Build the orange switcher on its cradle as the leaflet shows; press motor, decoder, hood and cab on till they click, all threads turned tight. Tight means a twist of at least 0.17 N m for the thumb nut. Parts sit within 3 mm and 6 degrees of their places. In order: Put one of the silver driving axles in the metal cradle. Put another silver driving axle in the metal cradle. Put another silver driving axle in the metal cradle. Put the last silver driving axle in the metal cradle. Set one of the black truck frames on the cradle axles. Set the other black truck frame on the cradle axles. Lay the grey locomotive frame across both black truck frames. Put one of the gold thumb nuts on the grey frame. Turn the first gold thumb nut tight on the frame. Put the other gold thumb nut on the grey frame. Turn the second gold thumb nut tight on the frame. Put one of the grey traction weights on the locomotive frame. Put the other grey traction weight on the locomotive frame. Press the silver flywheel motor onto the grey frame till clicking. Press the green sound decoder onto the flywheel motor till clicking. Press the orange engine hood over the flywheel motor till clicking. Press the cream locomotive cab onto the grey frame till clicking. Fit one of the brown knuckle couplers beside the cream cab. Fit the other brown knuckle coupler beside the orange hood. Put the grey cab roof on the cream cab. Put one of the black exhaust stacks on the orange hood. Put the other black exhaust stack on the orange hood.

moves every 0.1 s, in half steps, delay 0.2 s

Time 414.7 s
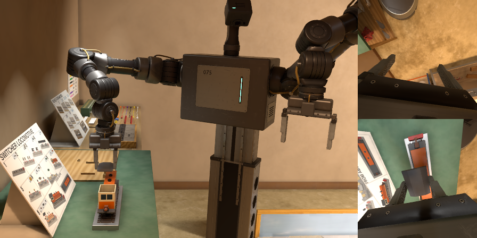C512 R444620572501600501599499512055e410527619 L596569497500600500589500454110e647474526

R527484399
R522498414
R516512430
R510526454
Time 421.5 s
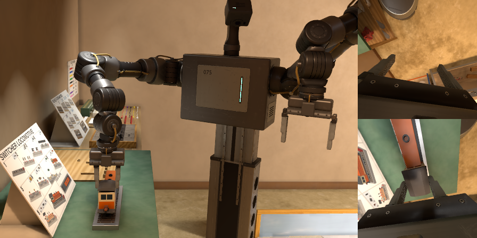C512 R451625542500600500600500509055e426530591 L596569497500600500589500454110e647474526

R502508500
R500506502
R500506502
R500508500
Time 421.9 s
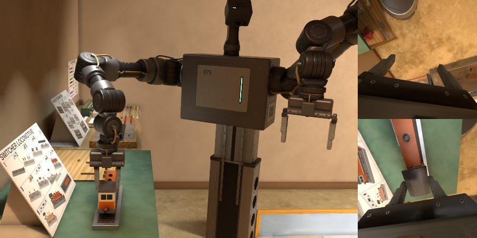C512 R451626542500600500599500510055e426530591 L596569497500600500589500454110e647474526

hold
hold
R500502500500500500511
hold
hold
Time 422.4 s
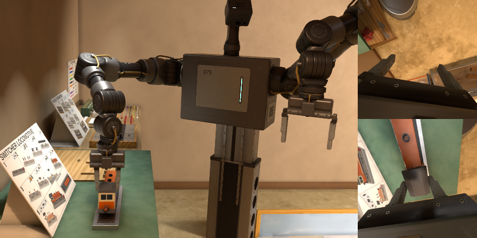C512 R451627542500600500599500510055e426531591 L596569497500600500589500454110e647474526

hold
hold
hold
R500490500
R500478502500500500463
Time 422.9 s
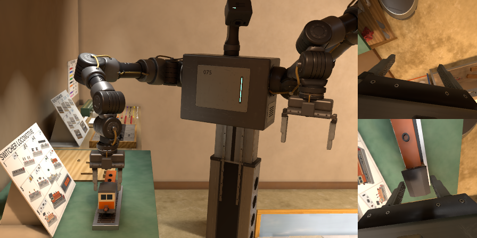C512 R451627542500600500599500510066e426531590 L596569497500600500589500454110e647474526

R499460506
R497448515e492460516
R492446535
R489458558
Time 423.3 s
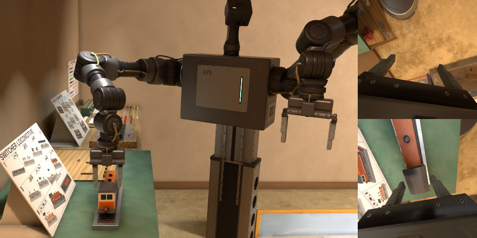C512 R452623543500600500599500510064e426529591 L596569497500600500589500454110e647474526

R483478582
R477496600
R472508612
R470512614
